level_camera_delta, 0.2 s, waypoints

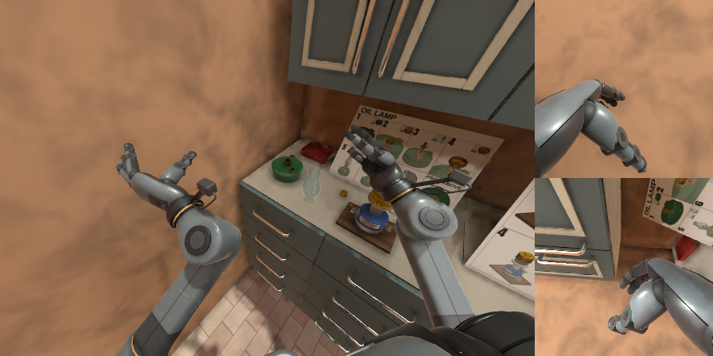R 202 207 385, -76 -53 39, 31 24 92, 53, tips 17 11 124, 27 80 125, 6 80 125, -13 40 67. L -228 223 331, -18 -11 98, 96 20 19, 96, tips 17 13 122, 29 -106 123, 6 -107 125, -18 -107 121. Base. Head -16 41. Camera 531, 0 66 75, 100 0 0

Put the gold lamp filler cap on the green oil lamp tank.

R509495505495494530496t500499500i500498500m500498500r500500500 L501500500i500500500m500500500r500500500 B500500501
